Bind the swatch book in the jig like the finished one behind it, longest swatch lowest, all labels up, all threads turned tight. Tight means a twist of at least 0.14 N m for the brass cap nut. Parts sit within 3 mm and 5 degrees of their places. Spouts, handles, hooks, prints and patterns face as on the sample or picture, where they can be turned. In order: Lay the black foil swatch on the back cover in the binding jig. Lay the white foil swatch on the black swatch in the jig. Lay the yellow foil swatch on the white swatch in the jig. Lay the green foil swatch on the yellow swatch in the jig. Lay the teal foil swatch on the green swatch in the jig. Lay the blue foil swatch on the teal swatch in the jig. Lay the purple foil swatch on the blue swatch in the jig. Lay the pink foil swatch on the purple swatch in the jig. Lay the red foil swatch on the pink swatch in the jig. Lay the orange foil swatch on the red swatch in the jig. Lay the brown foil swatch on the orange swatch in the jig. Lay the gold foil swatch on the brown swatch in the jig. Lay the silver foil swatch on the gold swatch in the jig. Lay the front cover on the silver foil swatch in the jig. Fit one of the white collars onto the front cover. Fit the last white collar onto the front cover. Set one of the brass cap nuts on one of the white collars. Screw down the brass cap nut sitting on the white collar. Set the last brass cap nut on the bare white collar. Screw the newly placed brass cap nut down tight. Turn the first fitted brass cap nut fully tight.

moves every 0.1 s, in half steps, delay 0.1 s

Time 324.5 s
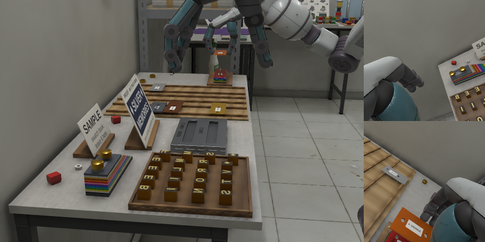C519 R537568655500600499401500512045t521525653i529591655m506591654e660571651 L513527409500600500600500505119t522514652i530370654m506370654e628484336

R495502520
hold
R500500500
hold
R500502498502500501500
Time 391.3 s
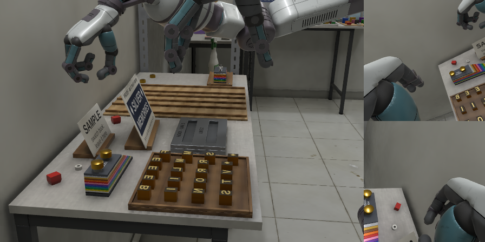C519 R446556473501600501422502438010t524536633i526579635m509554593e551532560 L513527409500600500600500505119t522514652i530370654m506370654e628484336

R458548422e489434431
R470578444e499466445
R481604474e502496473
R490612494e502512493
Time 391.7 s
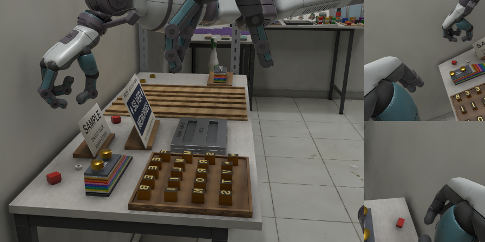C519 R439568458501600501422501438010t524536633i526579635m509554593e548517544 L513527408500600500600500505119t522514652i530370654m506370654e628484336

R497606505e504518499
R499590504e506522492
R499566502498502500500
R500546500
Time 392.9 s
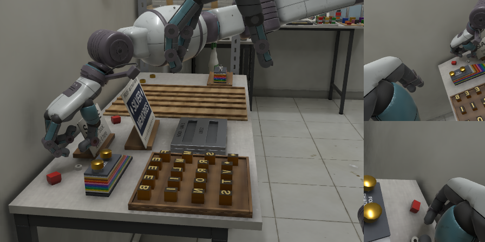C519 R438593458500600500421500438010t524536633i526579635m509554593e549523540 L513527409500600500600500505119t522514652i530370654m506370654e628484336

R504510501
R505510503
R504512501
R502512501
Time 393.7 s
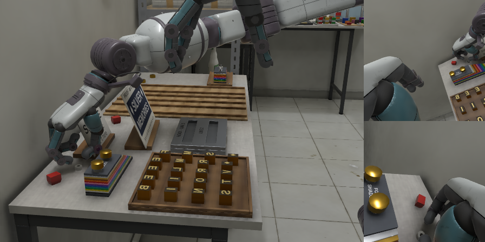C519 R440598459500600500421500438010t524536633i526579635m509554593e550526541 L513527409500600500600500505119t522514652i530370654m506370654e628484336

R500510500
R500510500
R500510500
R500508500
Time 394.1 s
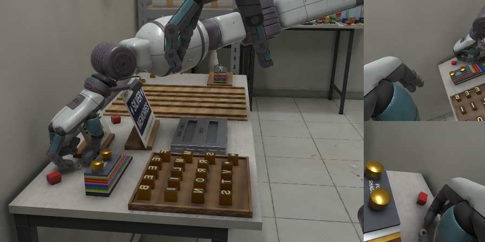C519 R440601459500600500421500438010t524536633i526579635m509554593e550527541 L513527409500600500600500505119t522514652i530370654m506370654e628484336

R500508500
R500508500
R500508500
R500506500
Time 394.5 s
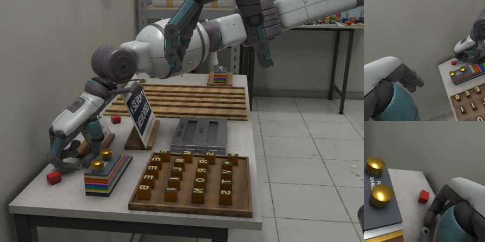C519 R440602459500600500421500438010t524536633i526579635m509554593e551528540 L513527409500600500600500505119t522514652i530370654m506370654e628484336

R500506500
R500506500
R500502500
R500498500i499501500
R500496500t500503500i500498500
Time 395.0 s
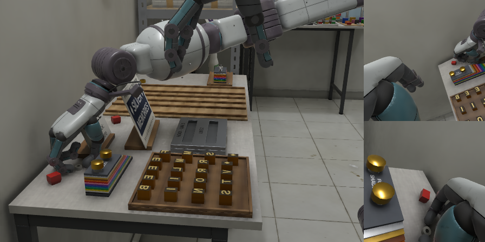C519 R440603459500600500421500438010t524536633i527579635m509554593e551528539 L513527409500600500600500505119t522514652i530370654m506370654e628484336

Rt500505500i500495500
hold
Rt500503500i500495500
Rt500502500i500495500
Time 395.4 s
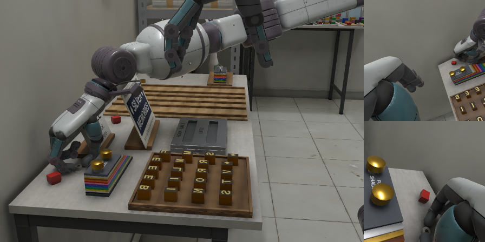C519 R440603459500600500421500438004t524540633i527575635m509554593e551528539 L513527409500600500600500505119t522514652i530370654m506370654e628484336

Rt500502500
Rt500499500i500500499
Rt500501499i500499499m500500497
Rm500499496
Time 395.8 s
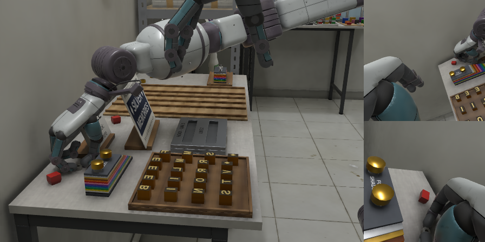C519 R440603459500600500421500438002t524541633i527572636m509554593e551528539 L513527409500600500600500505119t522514652i530370654m506370654e628484336

Rt501503499i501497500
Rm500500496
Ri500497499m500500496
Ri500498499
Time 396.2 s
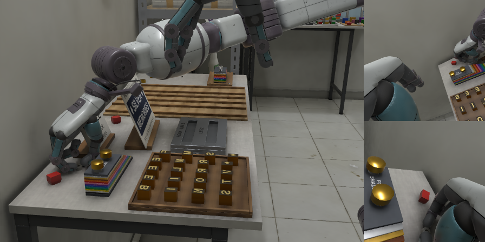C519 R440602459500600500421500438001t524542633i527572636m509553588e551528539 L513527409500600500600500505119t522514652i530370654m506370654e628484336

R500498500m500501498
R500490500t500502499
R500476500m500501500
R500458500
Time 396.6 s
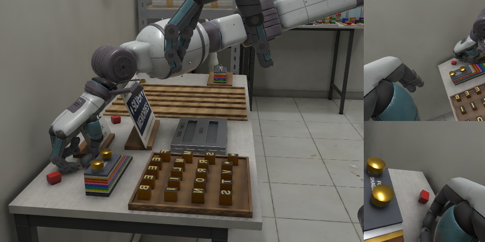C519 R440602459500600500421500438001t524542633i527572636m509554585e551528540 L513527409500600500600500505119t522514652i530370654m506370654e628484336

R500438500e487468524
R500418500e484454529
R500402502e482436529
R502392500e486430526
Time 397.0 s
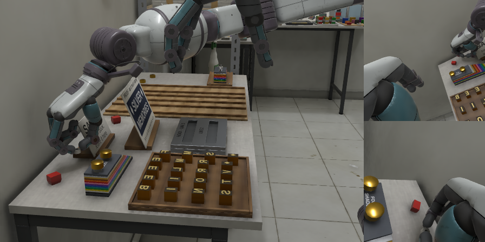C519 R440589459500600500421500439001t524542633i527572636m509555585e548522545 L513527409500600500600500505119t522514652i530370654m506370654e628484336

R503388503e488434526
R511392512e488444534
R518402531e492452562
R532428562500504498500e498474599
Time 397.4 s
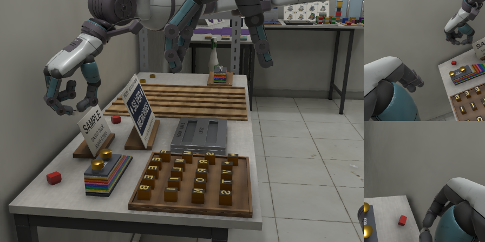C519 R440566459500600500421500439001t524542633i527572636m509555585e546508552 L513527409500600500600500505119t522514652i530370654m506370654e628484336

R542458589500508498500e506496624
R550482603500510498500e514504634
R552496605500512498500i500497499e521504629
R552504603500514498500t500503499m500500499e526504621
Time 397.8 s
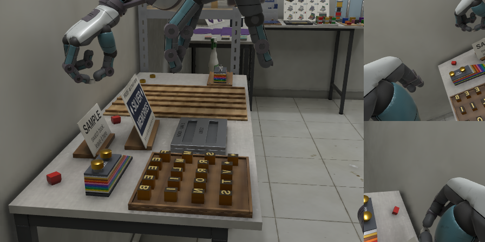C519 R448555476499600500418499443001t524542633i527572636m509555585e546504576 L513527409500600500600500505119t522514652i530370654m506370654e628484336

R551504601500514498500t501503499e532504616
R554504602499514496500e537504610
R552502603499512496500m500500499e542502605
R552504605501512498500e545502598
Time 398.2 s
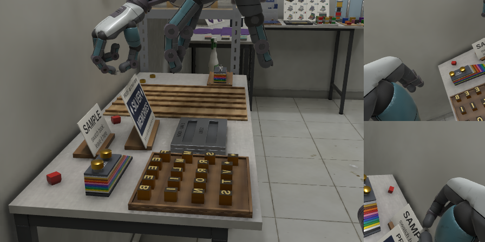C519 R460555497499600500413499451001t524541633i527572636m509555584e553505601 L513527409500600500600500505119t522514652i530370654m506370654e628484336

R552504605501514498500e548500595
R552502603501514498500e553500592
R552504603500514498500e557500589
R552502603500514498500e563498588
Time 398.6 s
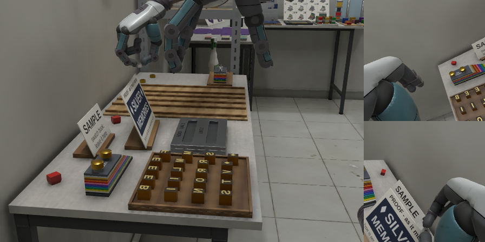C519 R471555519499600500408499460001t524541633i527572636m509555583e564506622 L513527409500600500600500505119t522514652i530370654m506370654e628484336

R552506603501512496500e566502583
R550500603501512498500e568498578
R552504603501514498500e572496577
R552502603500514498500e575498572
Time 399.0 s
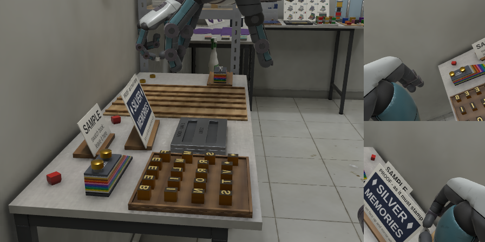C519 R482555540499600500405499469001t524541633i527572636m509555583e577505640 L513527409500600500600500505119t522514652i530370654m506370654e628484336

R551502601500514498500e579498569
R551500601500514498500e582494564
R551502601501512498500e583492560
R549500601502512500500e588492559
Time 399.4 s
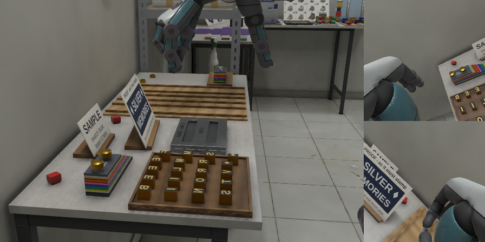C519 R493556562500600500402499479001t524541633i527572636m509555583e595505655 L513527409500600500600500505119t522514652i530370654m506370654e628484336

R551502601500514498500e589494552
R551498601500514498500t500502499e589492546
R551500601500514498500m500500501e593490543
R551502601500514500500e594488539
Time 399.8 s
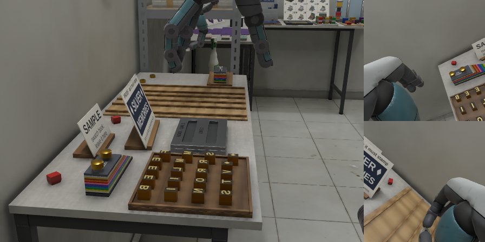C519 R504555583500600500401500489001t524541633i527572636m509555583e614503667 L513527409500600500600500505119t522514652i530370654m506370654e628484336

R551502601502512500500
R551500601501512498500
R551500601500514498500
R551504601500514498500
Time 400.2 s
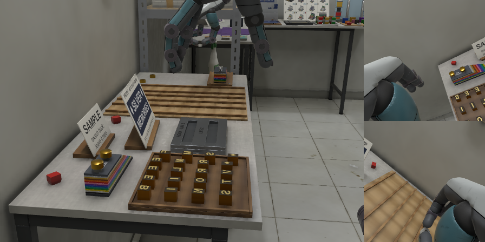C519 R515555605500600500400500498001t524541633i527571636m509555584e635501674 L513527409500600500600500505119t522514652i530370654m506370654e628484336

R549508601500514500500
R549520599500514500500
R548538593500512500500
R541556583500508500500
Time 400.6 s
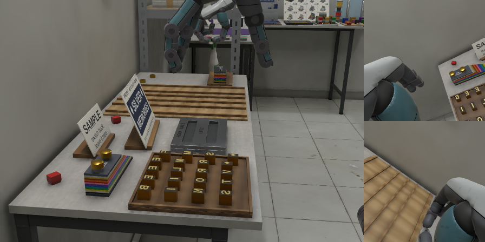C519 R526557626500600500400500509001t524541633i527571636m509555584e655499678 L513527409500600500600500505119t522514652i530370654m506370654e628484336

R534568570
R526568557
R521556542
R515542529
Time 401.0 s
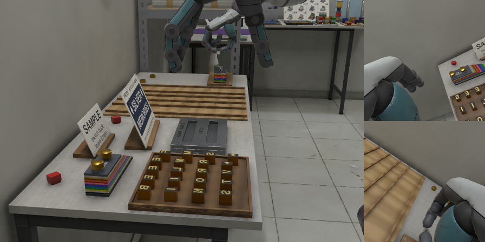C519 R534570642500600499401500512001t524541633i527571636m509555584e667499678 L513527409500600500600500505119t522514652i530370654m506370654e628484336

R509526520
R504512509
hold
hold
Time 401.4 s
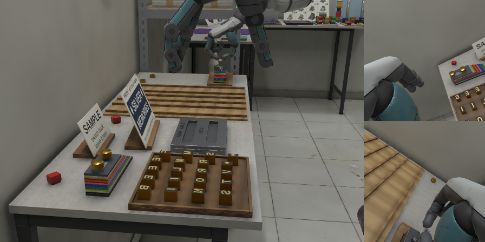C519 R536577646500600500401500512001t524541633i527571636m509555584e670498678 L513527409500600500600500505119t522514652i530370654m506370654e628484336

R500508498
R501516496
R501522496
R501522498
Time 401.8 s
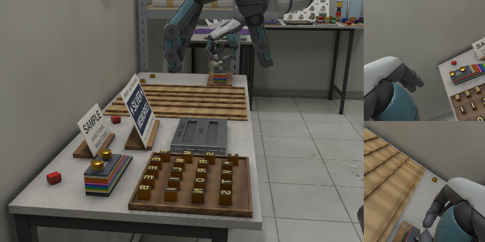C519 R536579646500600500401500512001t524541633i527571636m509555584e669499678 L513527409500600500600500505119t522514652i530370654m506370654e628484336

R500518500
R500514500
R500512500
R500510500
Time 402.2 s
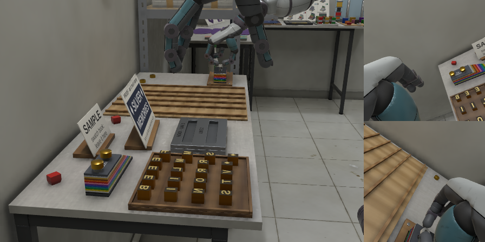C519 R536582645500600500401500512001t524541633i527571636m509555584e669499678 L513527409500600500600500505119t522514652i530370654m506370654e628484336

R500512500
R500514500
R500516500
R500514500t500502500i500498499m500500501
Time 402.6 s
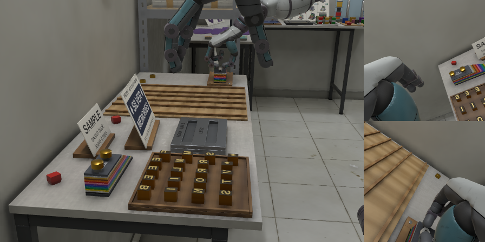C519 R536585646500600500401500512001t524541633i527571636m509555584e668500678 L513527409500600500600500505119t522514652i530370654m506370654e628484336

R500510500t500501500i500499500
Rt500499500i500501500m500500499
Rm500500499
Rt500498500i500502500
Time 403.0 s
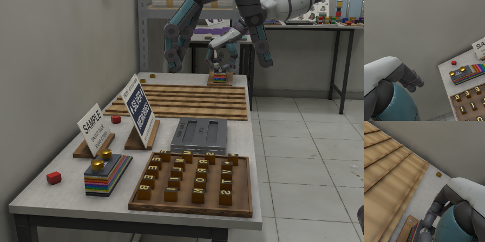C519 R536587646500600500401500512002t524541633i527572636m509555584e668500678 L513527409500600500600500505119t522514652i530370654m506370654e628484336

Rt500496500i499506500m500500504
Rt500496500i499506500m500500506
Rt500498500m500500507
hold
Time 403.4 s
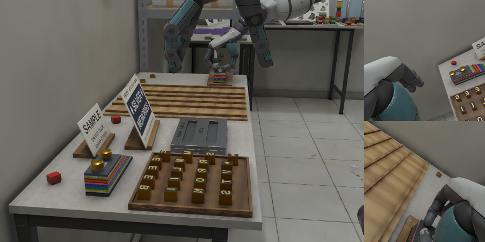C519 R536587646500600500401500512008t524537633i526578636m509554589e668500678 L513527409500600500600500505119t522514652i530370654m506370654e628484336

Rt500501500m500500503
hold
hold
R500484500t500498500i500502499
R499468502
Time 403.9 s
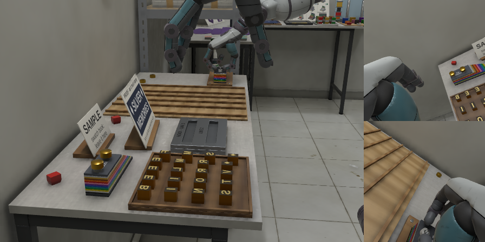C519 R536587646500600500401500512008t524538633i526579636m509554593e668500678 L513527409500600500600500505119t522514652i530370654m506370654e628484336

R484456510i500502500
R465456519e478496501
R440466533t500496500i499505500e457500500
R420482544t500493501i499507500
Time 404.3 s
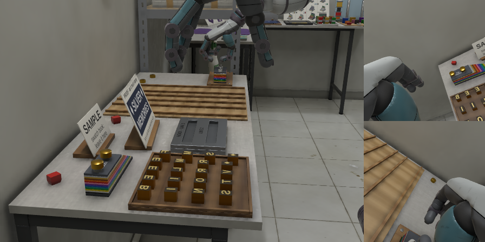C519 R531578648500600500401500512011t524536633i526581635m509554593e667499678 L513527409500600500600500505119t522514652i530370654m506370654e628484336

R411496550
R408498551t500497500
R409500551
R411498550502500501500e423510488
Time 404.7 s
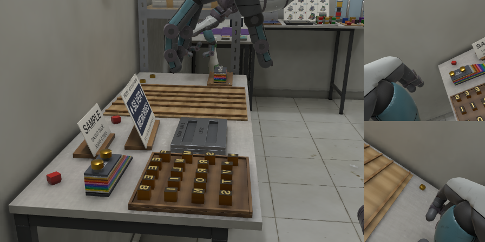C519 R513577659501600499401501512021t524530634i525587635m509554593e652502677 L513527409500600500600500505119t522514652i530370654m506370654e628484336

R411498550
R409498551502498501500
R409502551
R410500553
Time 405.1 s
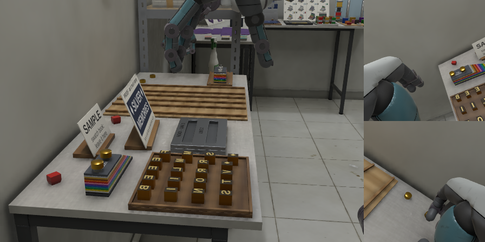C519 R494576670501600499401501511021t524530633i525587635m509554593e635505674 L513527409500600500600500505119t522514652i530370654m506370654e628484336

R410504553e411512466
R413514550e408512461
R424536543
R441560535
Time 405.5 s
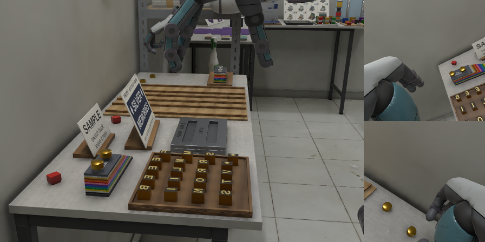C519 R475578680501600499401501510021t524530633i525587635m509554593e615508667 L513527409500600500600500505119t522514652i530370654m506370654e628484336

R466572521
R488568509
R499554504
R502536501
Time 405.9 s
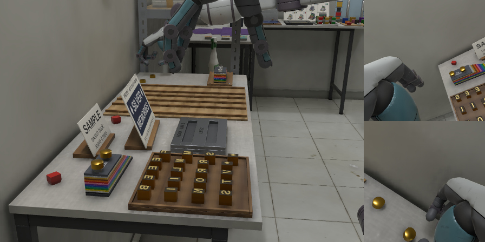C519 R469592684501600499401501510021t524530633i525588635m509554593e604515660 L513527409500600500600500505119t522514652i530370654m506370654e628484336

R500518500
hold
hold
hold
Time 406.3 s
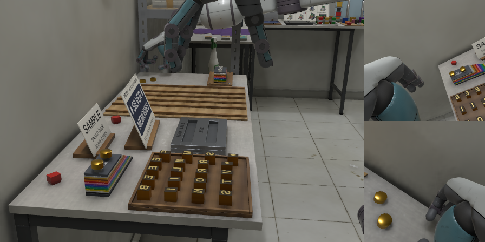C519 R469596684500600500401500511021t524530633i525588635m509554593e603518659 L513527409500600500600500505119t522514652i530370654m506370654e628484336

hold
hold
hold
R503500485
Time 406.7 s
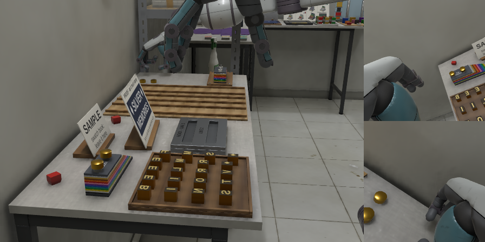C519 R469596684500600500401500511021t524530633i525588635m509554593e603518659 L513527409500600500600500505119t522514652i530370654m506370654e628484336

R506500466e513488511
R511500446
R514498431
R515500426
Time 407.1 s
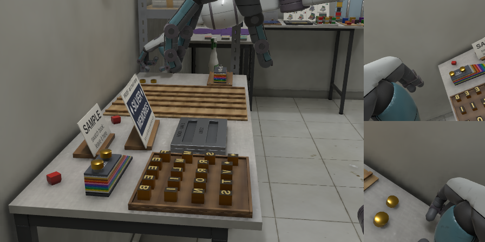C519 R471596675500600500401500511021t524530633i525588635m509554593e606516661 L513527409500600500600500505119t522514652i530370654m506370654e628484336

R512500431
R510502448
R508500467
R504500485
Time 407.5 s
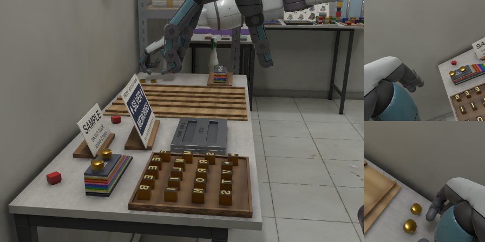C519 R473596663500600501401500511021t524530633i525588635m509554593e610515663 L513527409500600500600500505119t522514652i530370654m506370654e628484336

hold
hold
hold
R497502497
R495502495
